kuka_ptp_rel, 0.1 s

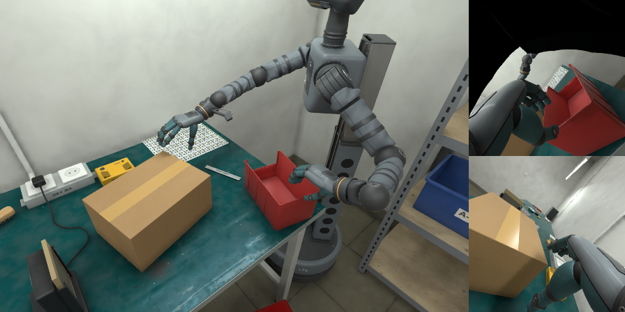R joints 67 -11 -77 54 -156 29 -139, 563 246 163, 37 34 -86, 61 61 51, 96, tips 15 -12 123, 21 106 124, 4 106 125, -13 107 122, -28 104 102. L joints -48 29 80 95 123 -108 -97, 140 414 163, 44 -26 -86, -44 77 -46, 40, tips 15 -19 124, 21 -74 126, 4 -74 125, -12 -75 122, -27 -77 109. Torso joints 699. Camera 286 1009 714, 8 -79 -60, -99 -11 1

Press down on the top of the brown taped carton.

R: PTP_REL {A1 -0.10, A2 -0.04, A3 -0.02, A4 -0.12, A5 -0.10, A6 -0.12, A7 0.02}
L: PTP_REL {A1 -0.72, A2 -0.52, A3 -0.31, A4 0.58, A5 -0.68, A6 0.28, A7 -2.52}
SET_torso({t1 0.9})
